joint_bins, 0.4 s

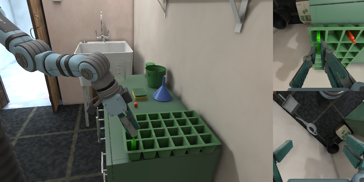R joints 70 0 45 0 -115 0, 553 -212 251, 0 0 -100, 0 100 0, 120. L joints 52 8 45 -9 -77 36, 597 347 118, 31 28 -91, -67 75 0, 12. Torso joints 413. Camera 854 -14 472, -50 75 -44, 83 56 1

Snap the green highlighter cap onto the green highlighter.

128 128 128 128 128 128 255 129 127 115 127 140 131 0 128
